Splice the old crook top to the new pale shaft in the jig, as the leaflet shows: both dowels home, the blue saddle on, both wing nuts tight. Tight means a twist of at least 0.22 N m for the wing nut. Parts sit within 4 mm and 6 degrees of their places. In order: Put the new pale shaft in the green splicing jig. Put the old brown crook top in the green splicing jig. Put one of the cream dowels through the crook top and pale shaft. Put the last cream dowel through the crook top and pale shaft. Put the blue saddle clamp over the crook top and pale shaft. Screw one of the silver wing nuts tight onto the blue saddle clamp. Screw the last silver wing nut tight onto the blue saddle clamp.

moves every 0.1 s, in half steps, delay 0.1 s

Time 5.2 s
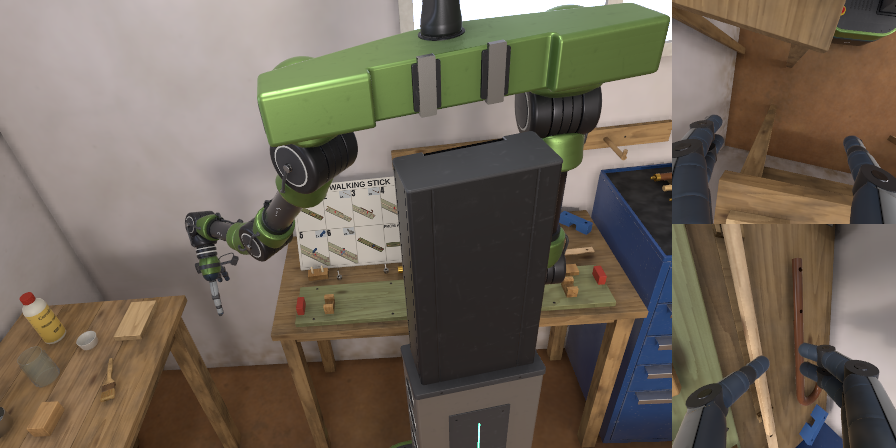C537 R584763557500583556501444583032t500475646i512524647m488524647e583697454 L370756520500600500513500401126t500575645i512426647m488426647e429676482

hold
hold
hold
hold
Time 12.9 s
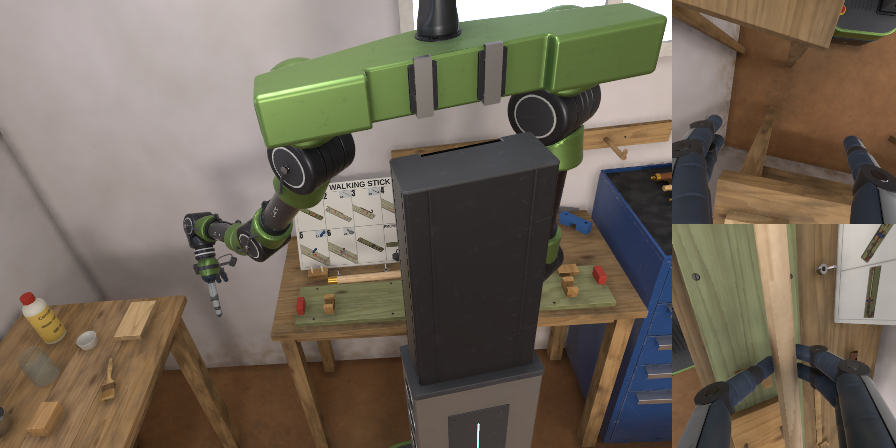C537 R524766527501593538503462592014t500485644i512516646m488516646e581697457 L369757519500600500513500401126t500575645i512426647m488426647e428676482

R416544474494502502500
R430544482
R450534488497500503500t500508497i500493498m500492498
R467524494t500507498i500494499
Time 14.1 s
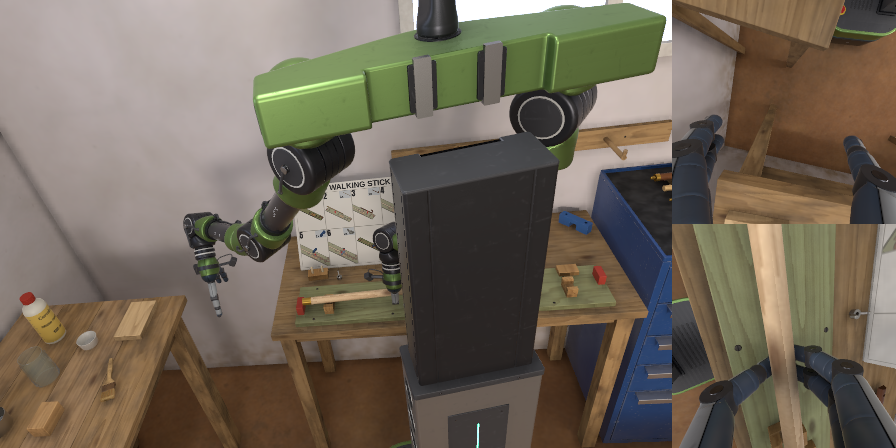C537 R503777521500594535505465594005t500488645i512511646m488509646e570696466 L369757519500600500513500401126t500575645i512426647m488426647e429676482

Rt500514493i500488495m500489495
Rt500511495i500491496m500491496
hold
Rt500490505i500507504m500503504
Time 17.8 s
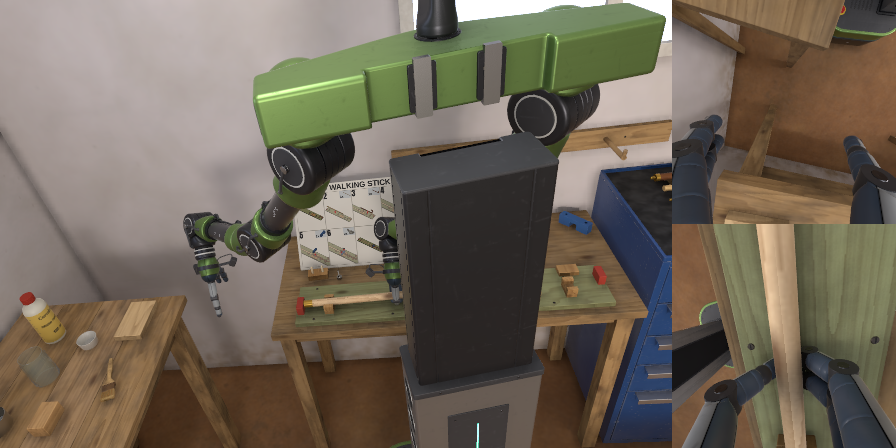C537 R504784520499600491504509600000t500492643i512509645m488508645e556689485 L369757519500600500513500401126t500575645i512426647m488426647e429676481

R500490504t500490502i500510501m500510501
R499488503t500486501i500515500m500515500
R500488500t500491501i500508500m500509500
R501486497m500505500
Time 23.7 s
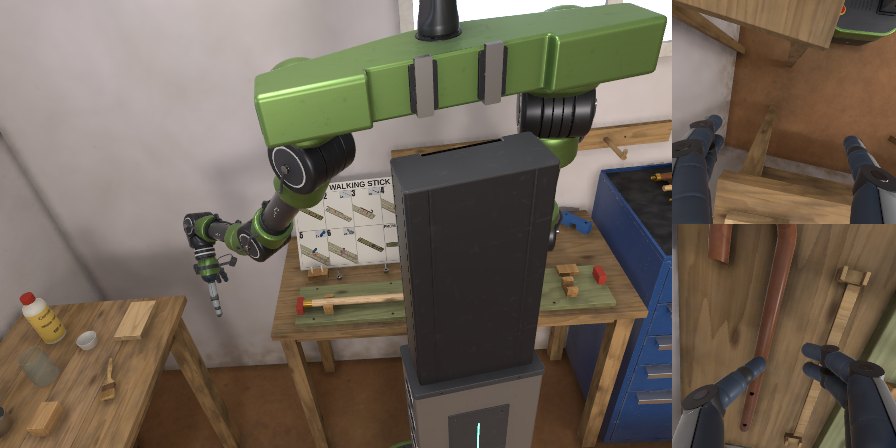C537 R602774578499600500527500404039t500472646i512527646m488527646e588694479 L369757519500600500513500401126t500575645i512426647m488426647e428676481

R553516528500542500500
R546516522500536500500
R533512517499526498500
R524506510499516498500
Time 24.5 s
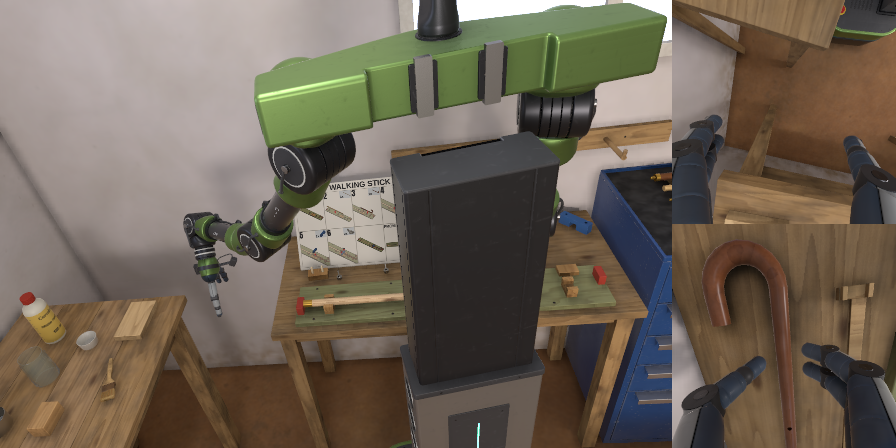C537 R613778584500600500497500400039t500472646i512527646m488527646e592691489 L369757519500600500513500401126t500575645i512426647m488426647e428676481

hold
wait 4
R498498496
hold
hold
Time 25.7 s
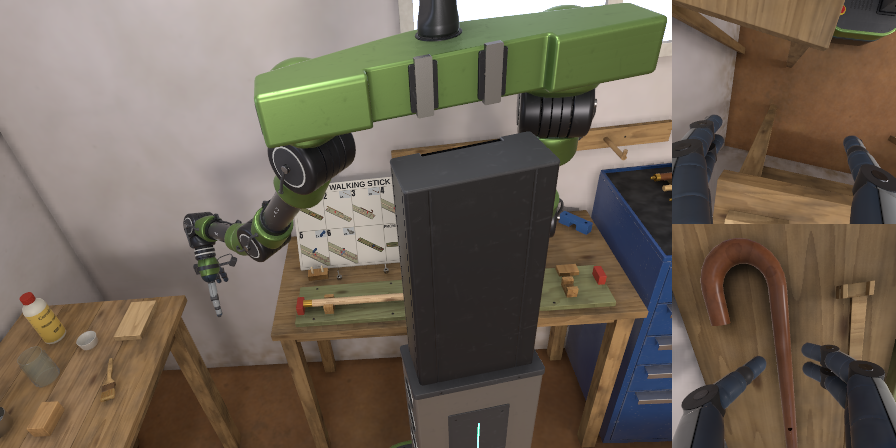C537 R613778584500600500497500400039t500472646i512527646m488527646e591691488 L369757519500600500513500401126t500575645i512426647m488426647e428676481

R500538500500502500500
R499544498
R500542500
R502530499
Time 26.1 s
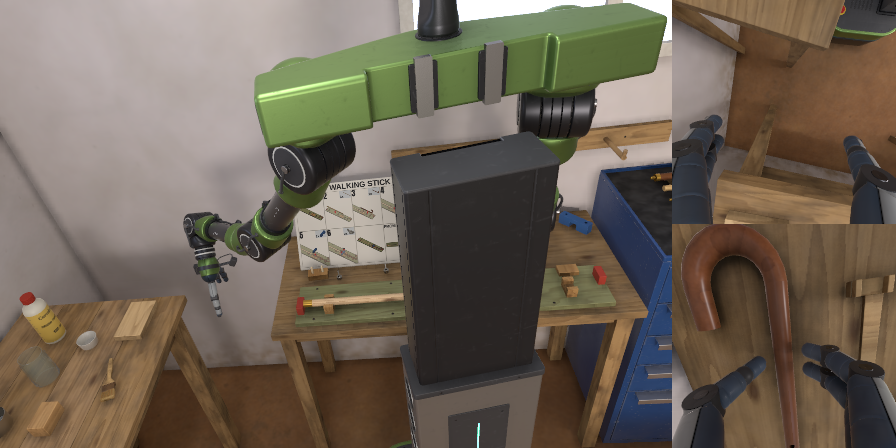C537 R612785585500600500496500400039t500472646i512527646m488527646e592690492 L369757519500600500513500401126t500575645i512426647m488426647e428676481

R501520497
R501508497
hold
hold
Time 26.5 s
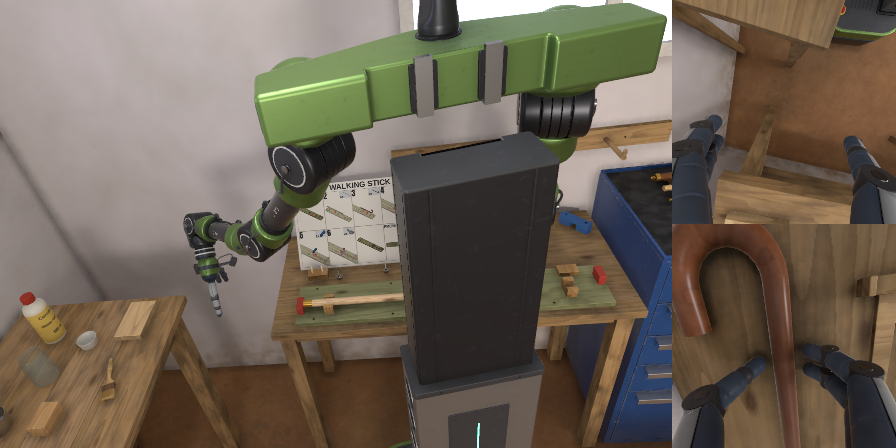C537 R613789585500600500496500400039t500472646i512527646m488527646e593688495 L369757519500600500513500401126t500575645i512426647m488426647e428676481

Rt500504500i500497500m500496500
Rt500505500i500496500
Rt500505500i500496500m500495500
Rt500505500i500496500m500496500
Rt500505500i500496500m500496500
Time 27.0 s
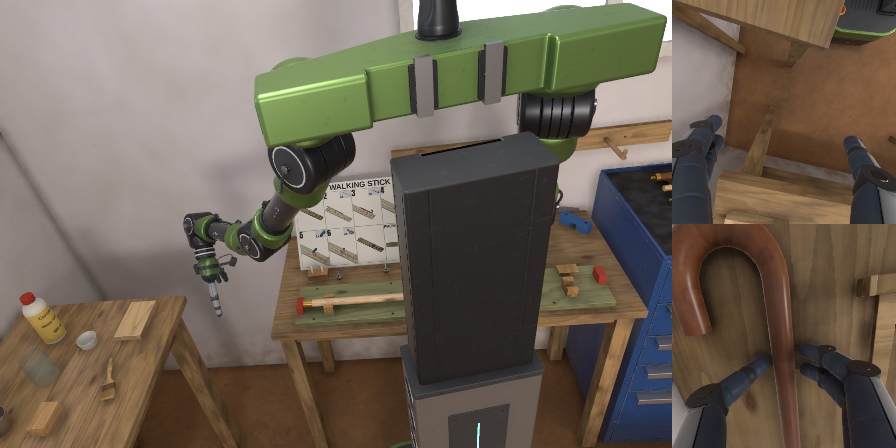C537 R612789585500600500496500400031t500476646i512524646m488524646e593688495 L369757519500600500513500401126t500575645i512426647m488426647e428676481

Rt500505500i500496500m500496500
Rt500505500i500496500m500496500
Rt500501500i500496500m500496500
Ri500496500m500499500
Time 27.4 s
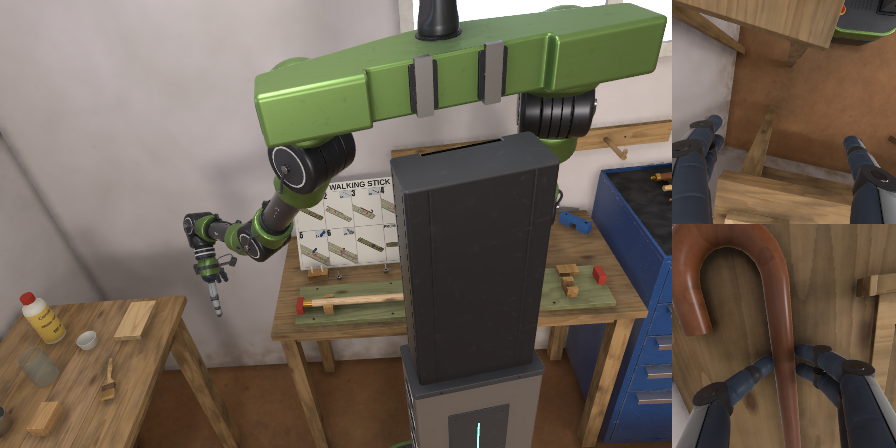C537 R612789585500600500496500400022t500481646i512520646m488519646e593688495 L369757519500600500513500401126t500575645i512426647m488426647e428676481

Rt500505498i500498499m500498499
Rt500513495i500493497m500492497
Rt500521491i500488495m500486495
Rt500521490i500485494m500484494
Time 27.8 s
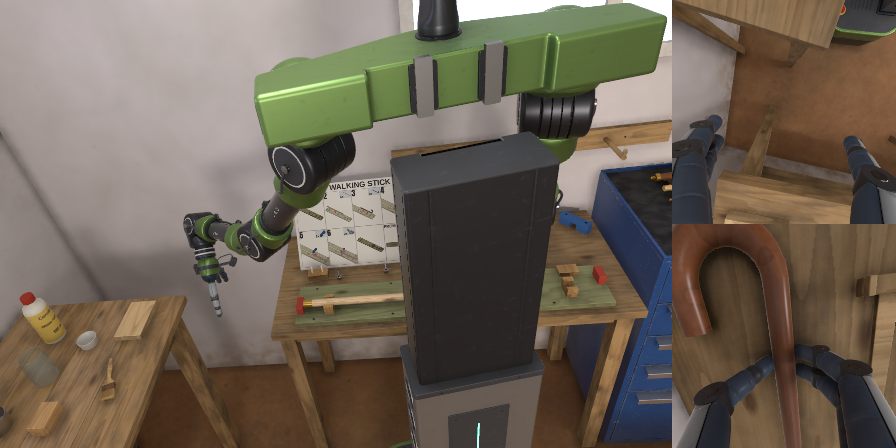C537 R612789585500600500496500400018t500483645i512518646m488518646e593688495 L369757519500600500513500401126t500575645i512426647m488426647e428676481

Rt500520491
hold
Rt500519492
hold
R502494499
R502486499
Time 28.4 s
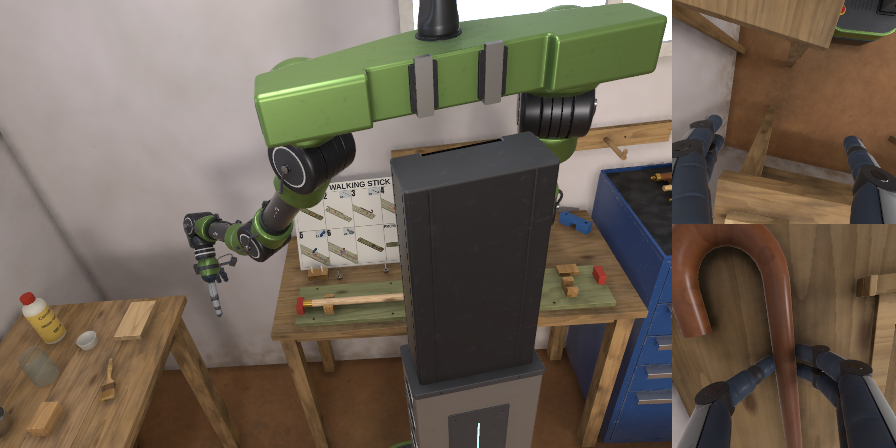C537 R612789585500600500496500400017t500484644i512518646m488518646e593688495 L369757519500600500513500401126t500575645i512426647m488426647e428676481

R501474497
R501460497
R501446497
R501438497
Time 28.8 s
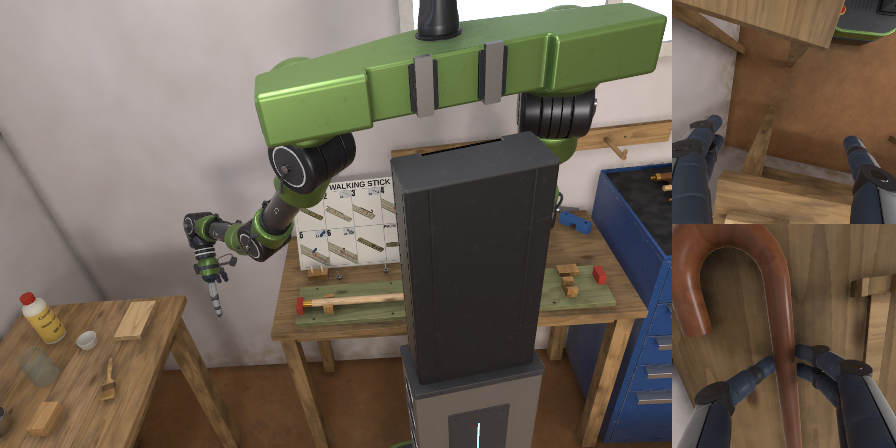C537 R613785585500600500496500400017t500484644i512518646m488518646e592690492 L369757520500600500513500401126t500575645i512426647m488426647e428676481

R501446497
R502460499
R502478499
hold
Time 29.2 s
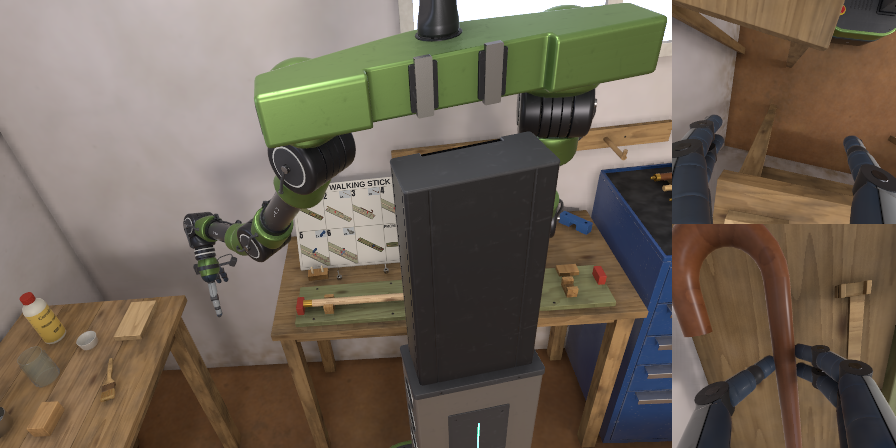C537 R612776584500600500496500400017t500484644i512518646m488518646e591691488 L369757519500600500513500401126t500575645i512426647m488426647e428676481

R501496497
hold
hold
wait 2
R502494488
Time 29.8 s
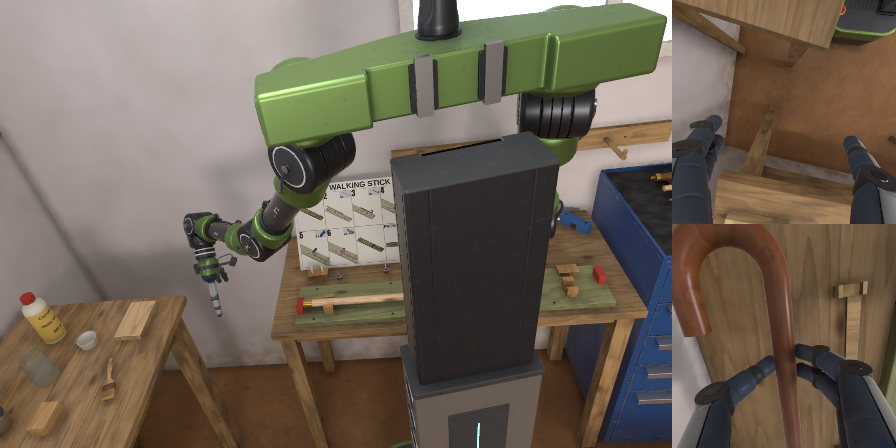C537 R613775585500600500496500400017t500484644i512518646m488518646e591692487 L369757519500600500513500401126t500575645i512426647m488426647e428676481

R504490474
R506482448498500501500
R510474426497500499500
R516468402496500500500
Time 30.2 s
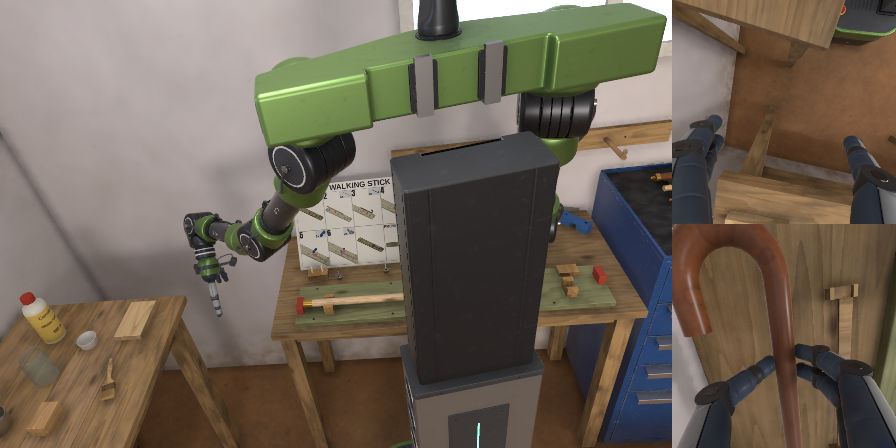C537 R613774581500600500496500400017t500484644i512518646m488518646e590693483 L369757520500600500513500401126t500575645i512426647m488426647e428676481

R519464388496500500500
R523462382494500500500
R522460380493500499500
R524464382493500499500
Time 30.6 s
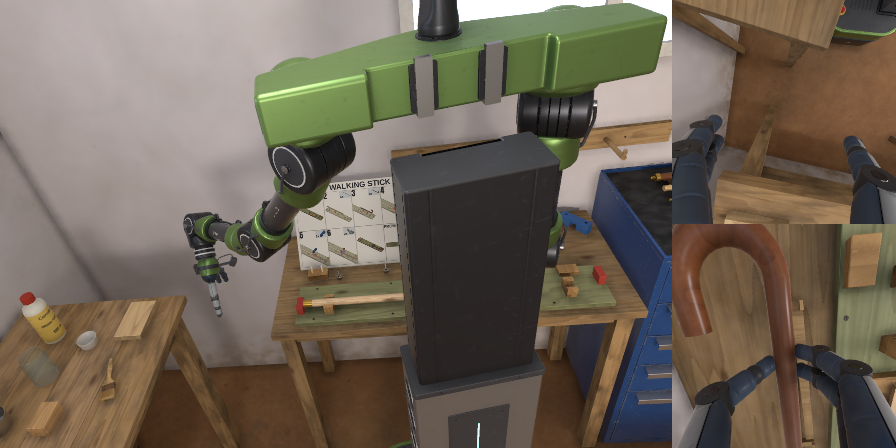C537 R616768563500600497496497400017t500484644i512518646m488518646e586697466 L369757519500600500513500401126t500575645i512426647m488426647e428676481

R524468382493500499500
R525478379491500499500t500518492i500484494m500483493
R525488379
R520510381
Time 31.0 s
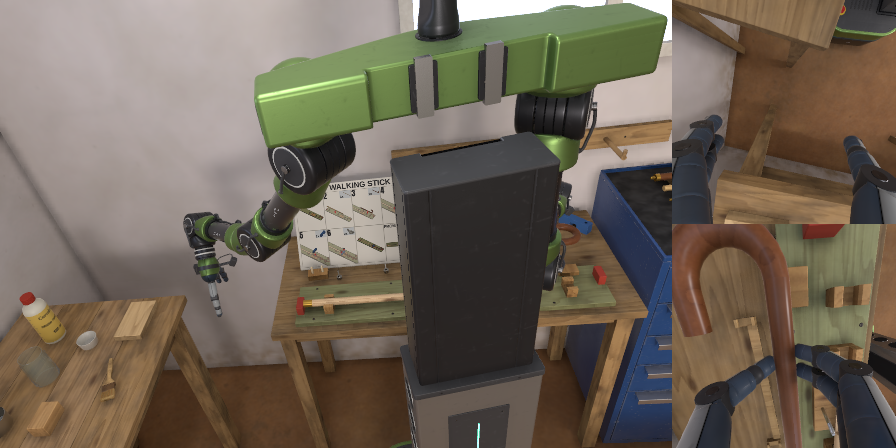C537 R620762542501600493496493400017t500484644i512518646m488518646e580697451 L369757519500600500513500401126t500575645i512426647m488426647e428676482

R513530391499500498500
R505550407504502498500
R500558428507502497500
R497554451508500499500
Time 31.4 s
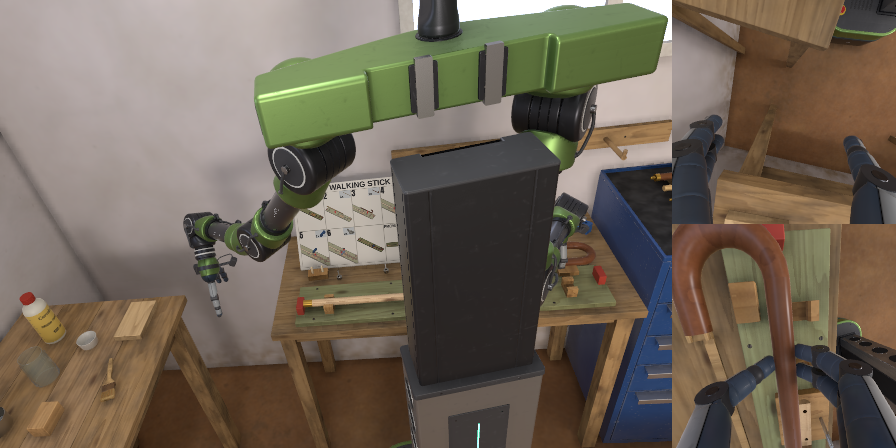C537 R623766522501600493496493400017t500484644i512518646m488518646e571695440 L369757519500600500513500401126t500575645i512426647m488426647e428676482

R497540471
R499522487504500498500
hold
hold
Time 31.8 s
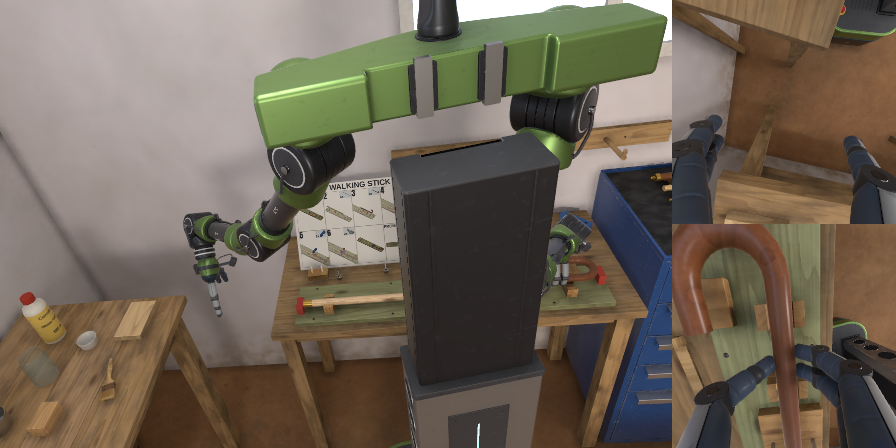C537 R622774516502600496495497400017t500484644i512518646m488518646e567694437 L369757519500600500513500401126t500575645i512426647m488426647e428676482

R501500497
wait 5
R504500498
R504504498501498497500
R504506498503498497500
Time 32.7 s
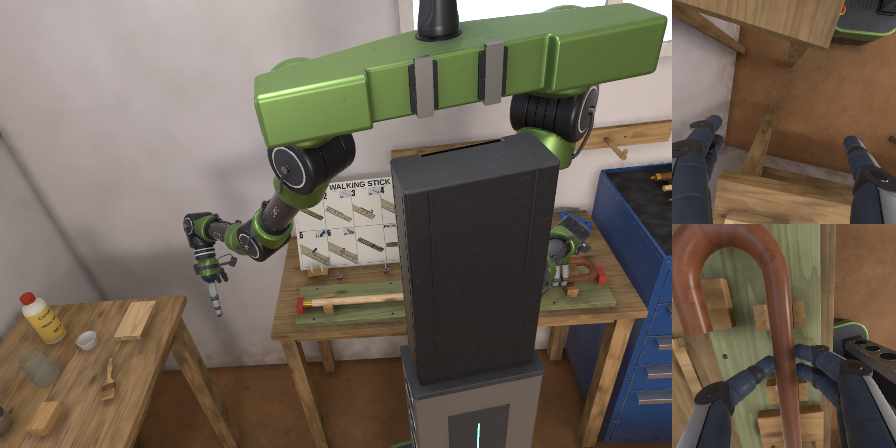C537 R622774516502600497495497400017t500484644i512518646m488518646e566694437 L369757519500600500513500401126t500575645i512426647m488426647e428676482

R504508498
R504510498
R502512499
R501512497
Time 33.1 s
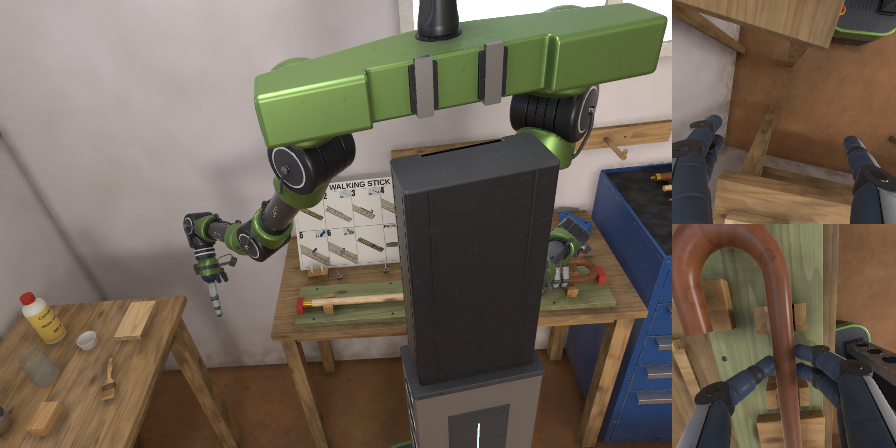C537 R623776516504600498496498400017t500484644i512518646m488518646e566694437 L369757519500600500513500401126t500575645i512426647m488426647e428676482

R501512497
R502512499t500517493
R502512499
R502512499
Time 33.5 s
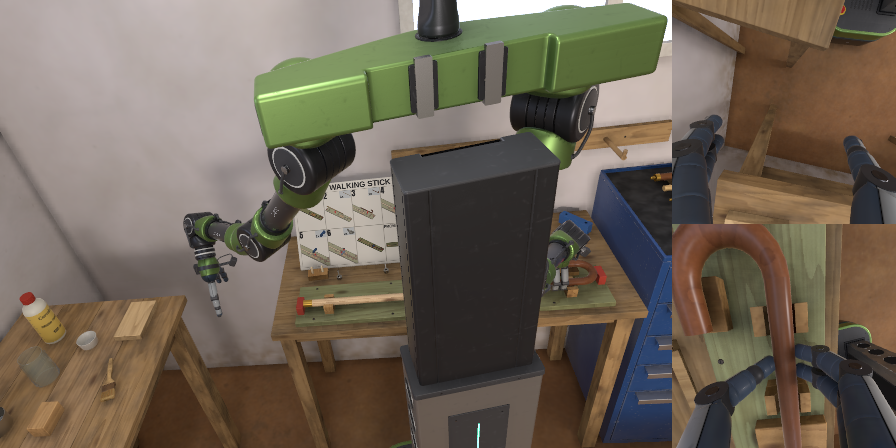C537 R623778516504600498496498400017t500484644i512518646m488518646e567694437 L369757519500600500513500401126t500575645i512426647m488426647e428676482

R501510497
hold
R501504497
hold
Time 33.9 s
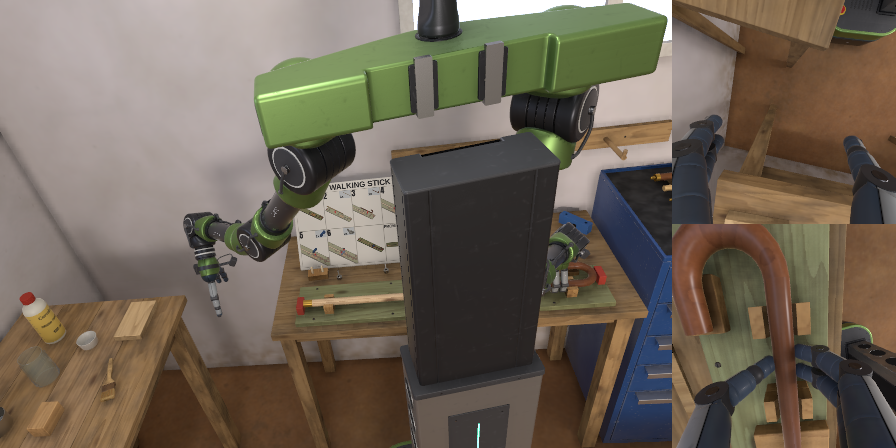C537 R623780516504600498496498400017t500484645i512518646m488517646e567694438 L369757519500600500513500401126t500575645i512426647m488426647e428676482

R499500498
hold
hold
hold
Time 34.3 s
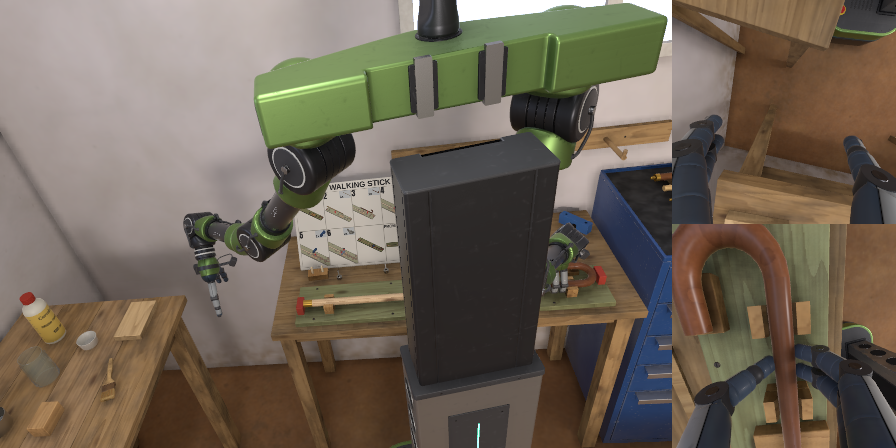C537 R622780516504600498496498400017t500484645i512518646m488517646e567694438 L369757519500600500513500401126t500575645i512426647m488426647e428676482

R499500498t500513495i500487495m500487495 L506500504500504500500t500496500i500504500m500504500
Rt500505499i500496499m500496499 L511502511500510500500t500488500i500512500m500512500
Rt500499500i500501500m500501500 L521502524500520500500t500488500i500512500m500512500
Rt500498500i500502500m500502500 L530504535500528500500t500489500i500511500m500511500
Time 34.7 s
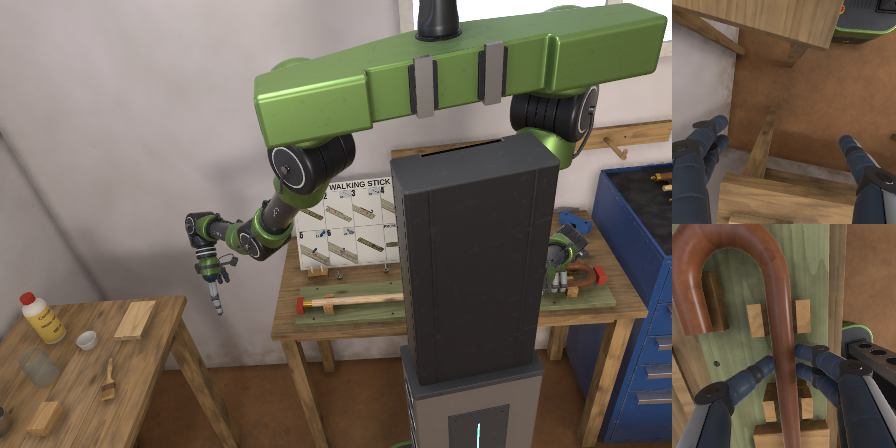C537 R622780516504600498496498400019t500483645i512518646m488518646e567694438 L370757521500600500509500400115t500567646i512435647m488435647e429676482

R502496499t500497500i500503500m500503500 L543502545500538500500t500489500i500511500m500511500
R504490498t500496500i500504500m500504500 L553500549498544501500t500489500i500511500m500511500
R506478498t500493500i500506500m500506500 L565494547498548501500t500489500i500511500m500511500
R511464500500502500500i500504500m500504500 L572490544498548501500t500489500i500511500m500511500
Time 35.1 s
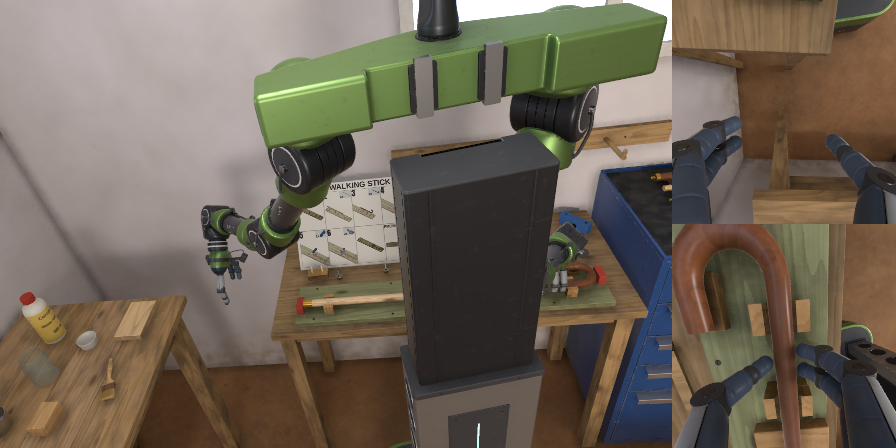C537 R622779516504600498496498400027t500479645i512522646m488522646e567694437 L377758529500600499486499401088t500553646i512448647m488448647e434677485

R523448503501504502500t500496500m500503500 L575484540501548502500t500489500i500511500m500511500
R541438509502508504500i500501500 L579482539501548502500t500489500i500511500m500511500
R557440513502510506500 L582482535500548500500t500489500i500512500m500512500
R567448515502512506500 L584484535500548500500t500488500i500512500m500512500
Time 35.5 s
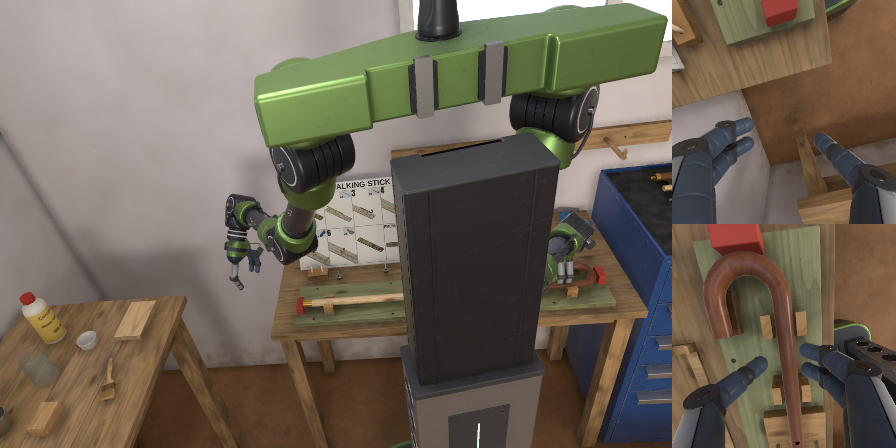C537 R627770517503600499493499400035t500474645i512525646m488526646e566694438 L390755537499600499458498409061t500540646i512461647m488461647e444683483

R559464512502510504500 L584486535500546500500t500488500i500512500m500512500
R545476509502508504500 L583488533500546500500t500487500i500513500m500513500
R526488504 L580490532500548500500t500487500i500513500m500513500
L578496530500548500500t500493498i500505499m500505499
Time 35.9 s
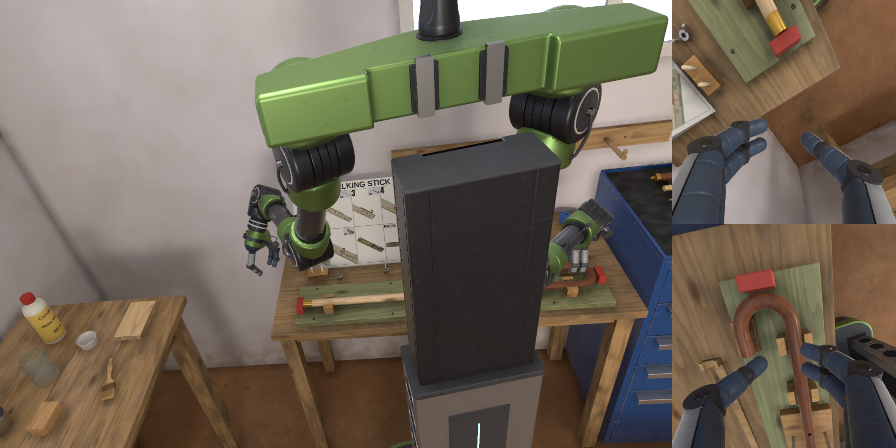C537 R636764520500600500487500401035t500473645i512526646m488526646e570696445 L405753543499600498433498425031t500525646i512476647m488476647e454687480

L574500532500548500500t500496499i500503499m500503499
L572506533502548499500t500494498i500505498m500505498
L571510535502548499500t500488496i500510497m500510497
L569516536501548497500t500499500i500501500m500501500
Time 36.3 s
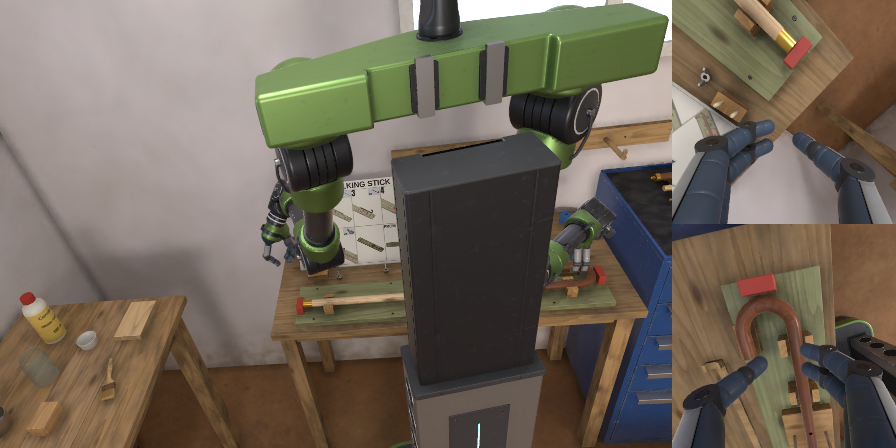C537 R637764520500600500487500401035t500473645i512526646m488526646e571696445 L418754549498600499414498448016t500516644i512483646m488483646e460689478

L566520538501548497500t500496499i500503500m500503500
L561526537501548497500t500506503i500496502m500496502
L558532536502548499500t500505502
L557538539502548499500
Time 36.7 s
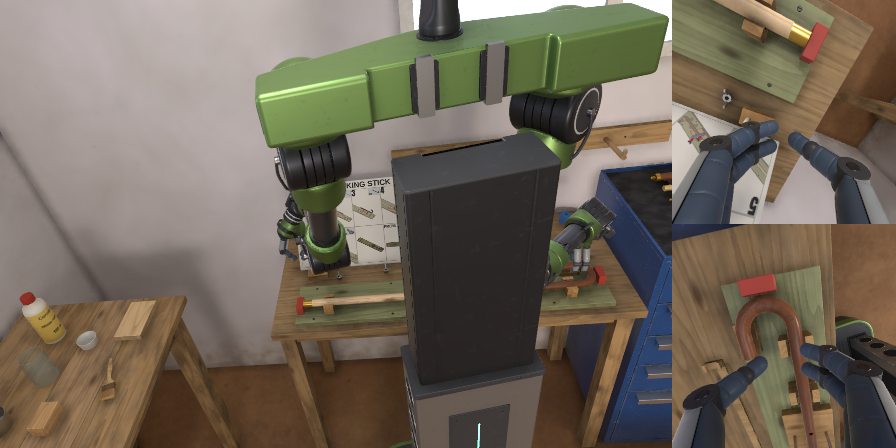C537 R637764520500600500487500401035t500473645i512526646m488526646e571696445 L429758556499600499403499476013t500515644i512485646m488485646e465690477

L556542540502546499500
L552544541502546499500
L546544537502542499500
L539540531501538497500
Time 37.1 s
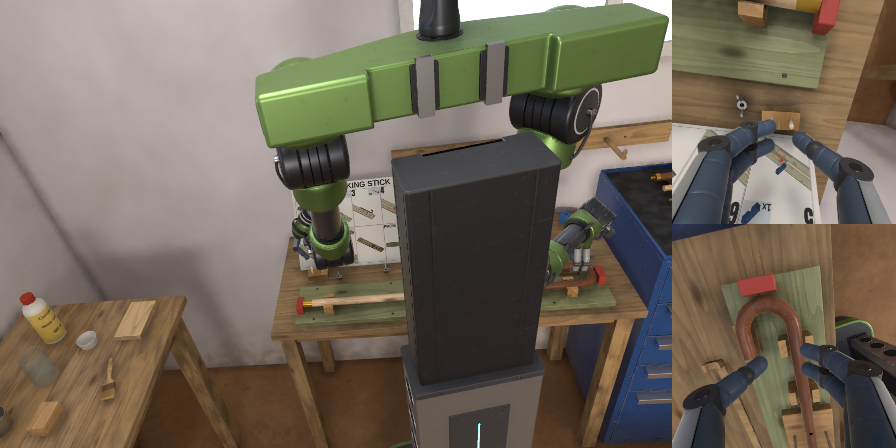C537 R637764520500600500487500401035t500473645i512526646m488526646e571696445 L439765564499600500400499504018t500518645i512483646m488483647e468689479

L529530523501528497500
L520520516502518499500
hold
L504504500500504500500
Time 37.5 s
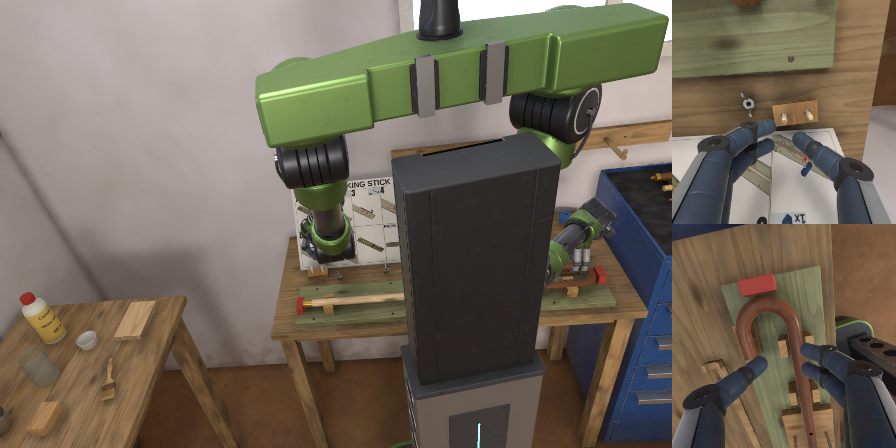C537 R637764520500600500487500401035t500473645i512526646m488526646e571696445 L444771568500600500402500521018t500518645i512483647m488483647e469688483

hold
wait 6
L498498496
hold
L498498496
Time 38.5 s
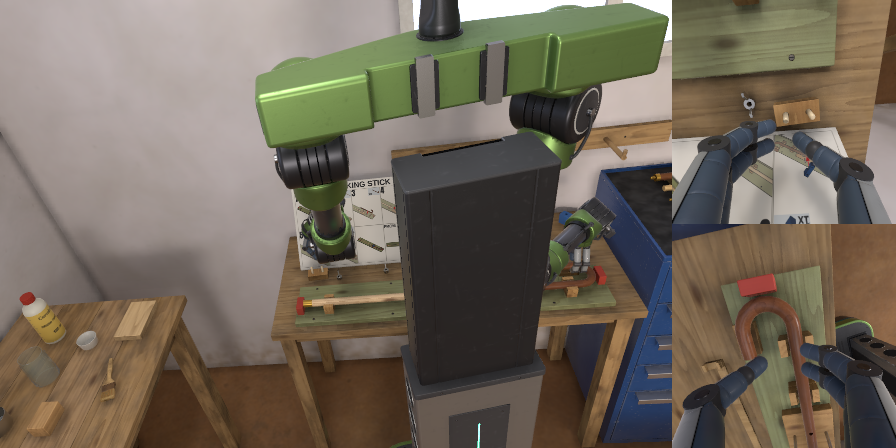C537 R637764520500600500487500401035t500473645i512526646m488526646e571696445 L444771568500600500402500522018t500518645i512483647m488483647e469688483

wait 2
L497506499
L497516499
L495530498
L495540498
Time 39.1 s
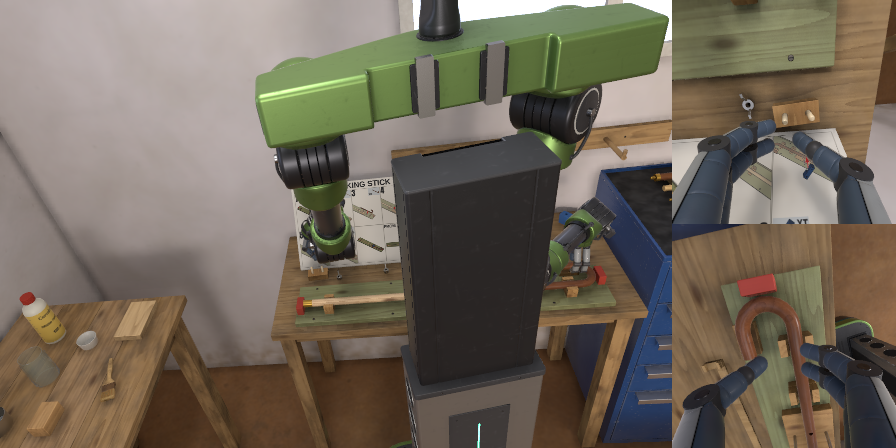C537 R637764520500600500487500401035t500473645i512526646m488526646e571696445 L444772568500600500402500522018t500518645i512483647m488483647e469688483

L496540500
L497534499
L500520500
L501510497
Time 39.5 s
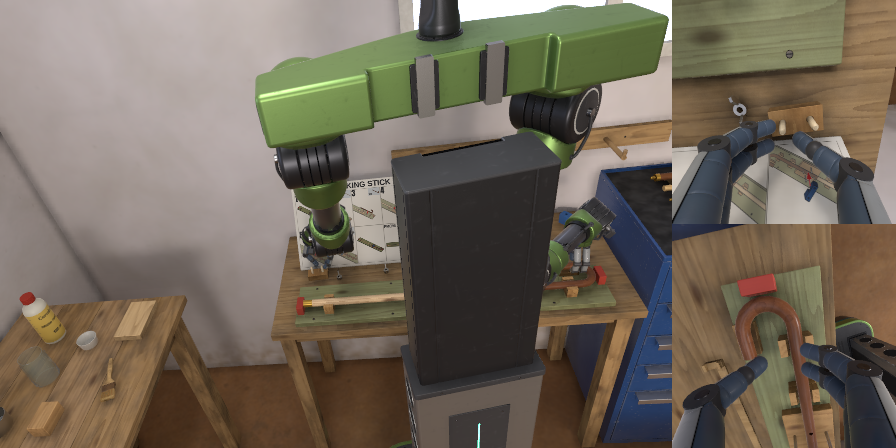C537 R637764520500600500487500401035t500473645i512526646m488526646e571696445 L443779568500600500402500522018t500518645i512483647m488483647e468686487

hold
hold
hold
Lt500495500i500505500m500505500
hold
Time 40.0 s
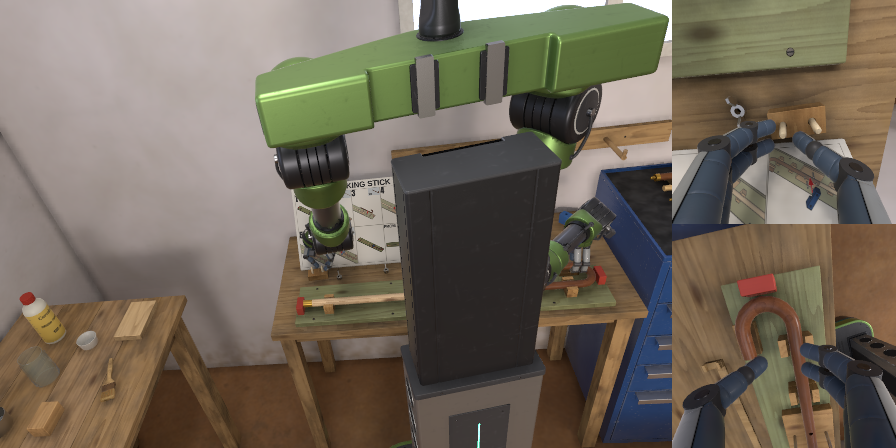C537 R637764520500600500487500401035t500473645i512526646m488526646e571696445 L443781568500600500402500522018t500518645i512483647m488483647e468685488

Lt500495500i500505500m500505500
Lt500495500i500505500m500505500
Lt500495500i500505500m500505500
Lt500495500i500505500m500505500
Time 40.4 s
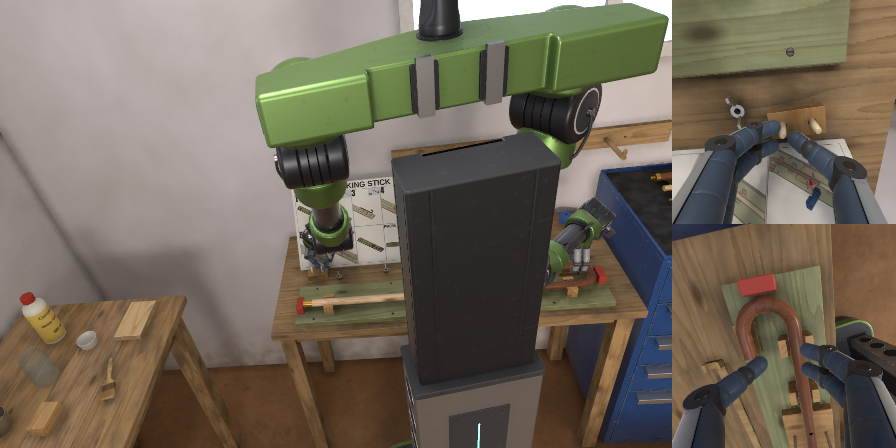C537 R637764520500600500487500401035t500473645i512526646m488526646e571696445 L443781568500600500402500522006t500512645i512488647m488488647e468685488

Lt500497500i500503500m500505500
Li500502499m500501499
Lt500497498i500504498m500501499
hold
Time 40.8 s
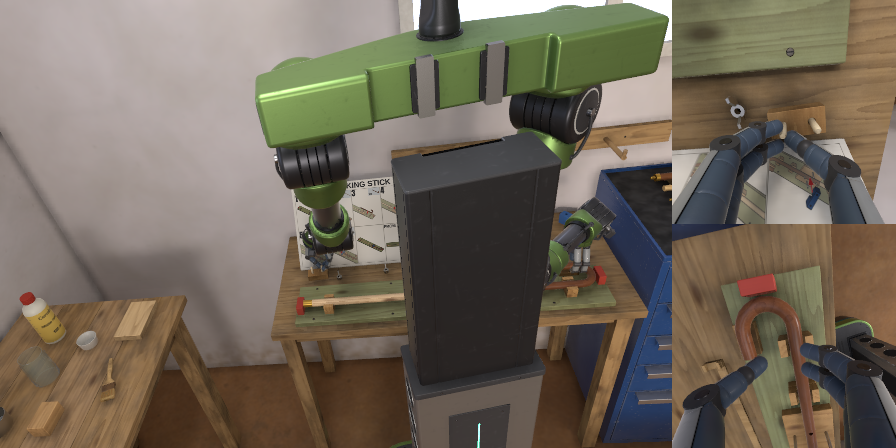C537 R637764520500600500487500401035t500473645i512526646m488526646e571696445 L443781568500600500402500522000t500509646i512490647m488494647e468685488

Lt500496498i500506498m500502499
hold
hold
Li500505498m500501500
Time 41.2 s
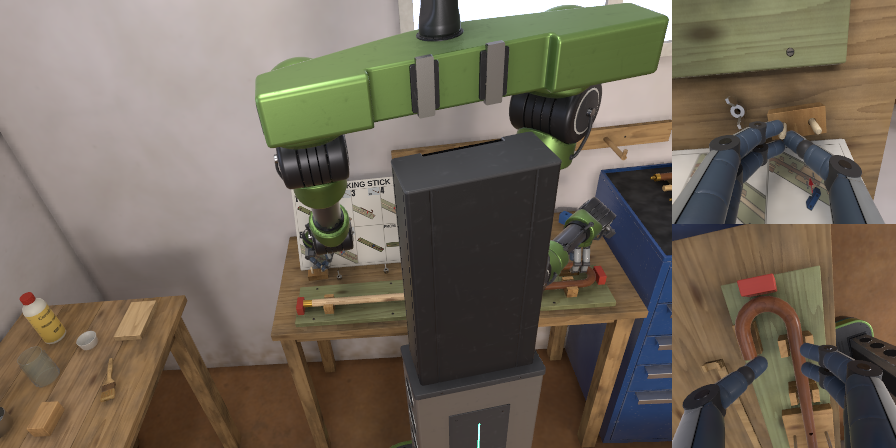C537 R637764520500600500487500401035t500473645i512526646m488526646e571696445 L443781568500600500402500522000t500508645i512491647m488495645e468685488

hold
L499494498
L499486498
L499476498
L501468497
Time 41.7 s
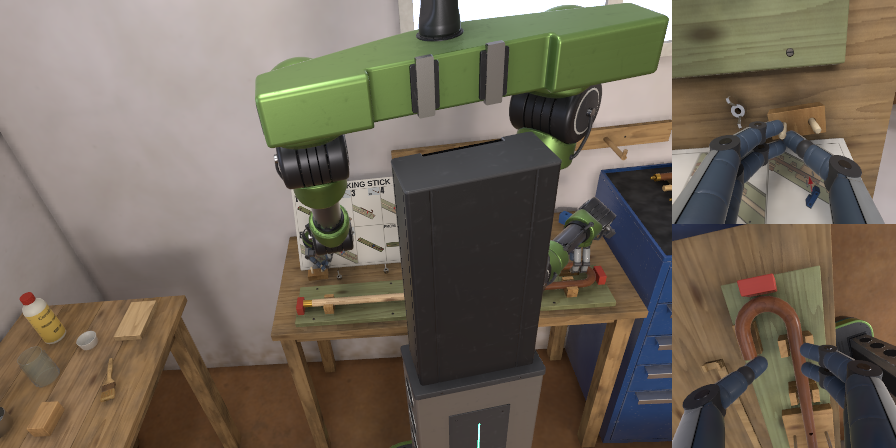C537 R637764520500600500487500401035t500473645i512526646m488526646e571696445 L443780568500600500402500522000t500508645i512491647m488496645e468685488

L501462497
L501464497
L498470496
L499480498
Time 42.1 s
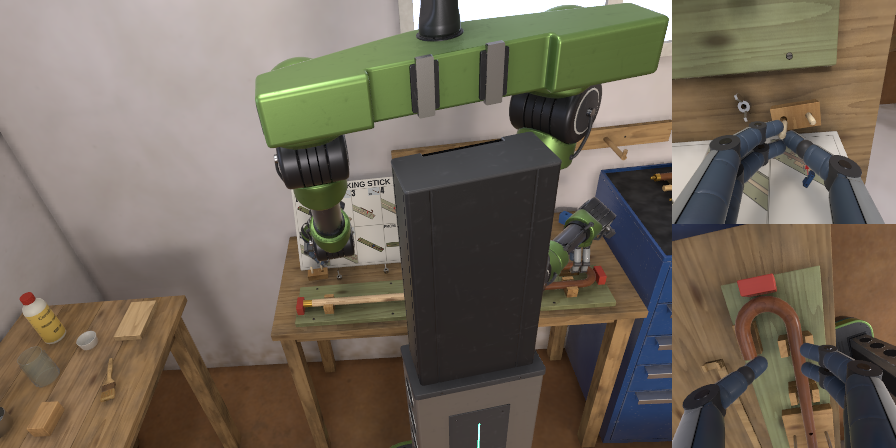C537 R637764520500600500487500401035t500473645i512526646m488526646e571696445 L443774568500600500402500522000t500508645i512491647m488496645e469687484

hold
hold
hold
hold
hold
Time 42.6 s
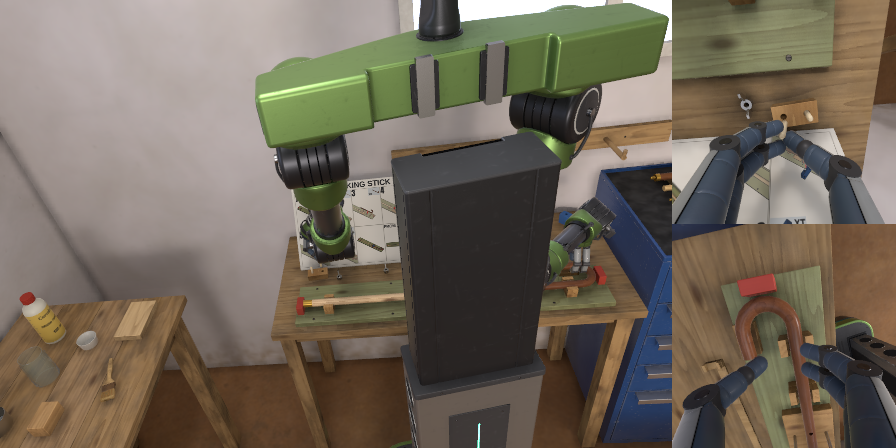C537 R637764520500600500487500401035t500473645i512526646m488526646e571696445 L443772568500600500402500522000t500508645i512491647m488496645e469688483

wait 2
L510494494
L525490487500502500500
L551480477500504500500
L573474467500506500500
L596466460499508498500
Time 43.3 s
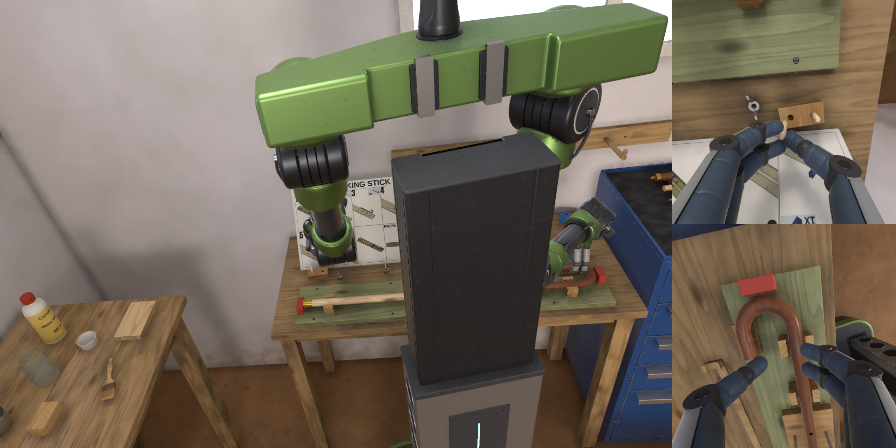C537 R637764520500600500487500401035t500473645i512526646m488526646e571696445 L447770567500600500403500523000t500508645i512491647m488496645e470689480

L611464454497510499500
L620466450497510497500
L624470449497510497500
L625474446497510497500
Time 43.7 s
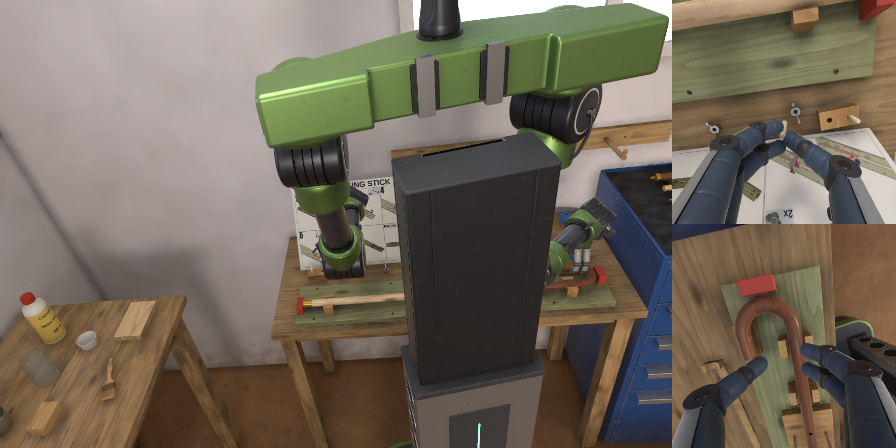C537 R637764520500600500487500401035t500473645i512526646m488526646e571696445 L466764560500600499404500528000t500508645i512491647m488496645e475693470

L626476448497510497500
L627480447497510497500
L627484447497510497500
L627488447497510497500
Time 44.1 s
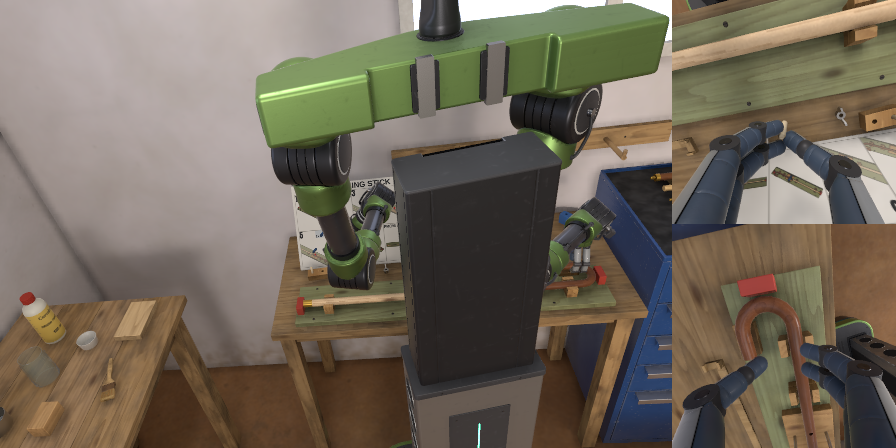C537 R637764520500600500487500401035t500473645i512526646m488526646e571696445 L488760551501600498406502534000t500508645i512491647m488496645e480695464

L627490447497510497500
L627494447497510497500
L627496447497512497500t500497499i500506497
L626500448497512497500
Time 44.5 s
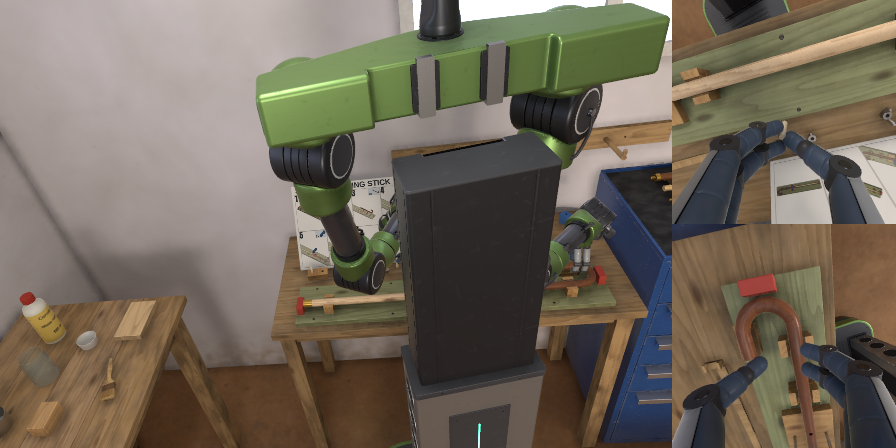C537 R637764520500600500487500401035t500473645i512526646m488526646e571696445 L511758542501600496408503539000t500508645i512491647m488496645e484695462

L626504448497510497500
L625508446497510497500
L627510447497510497500
L625516446497510497500
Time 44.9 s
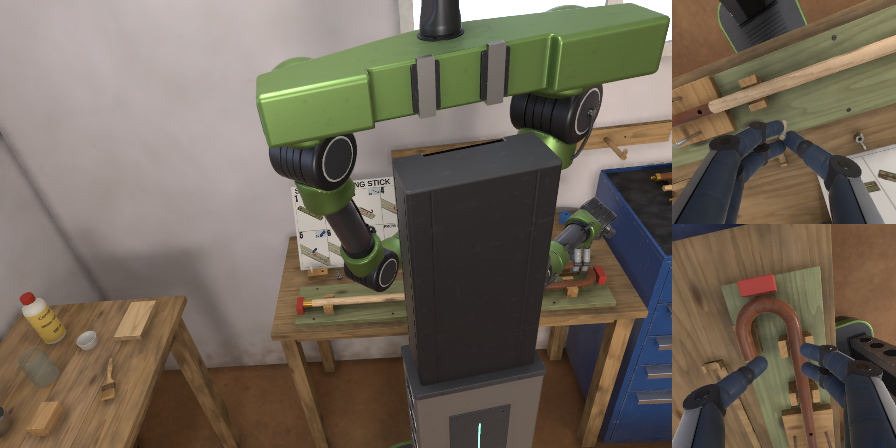C537 R637764520500600500487500401035t500473645i512526646m488526646e571696445 L534759533502600494411504545000t500508645i512491646m488496645e492693463

L624518449497510497500
L610520452497510497500
L595518458499508498500
L568516470499506498500
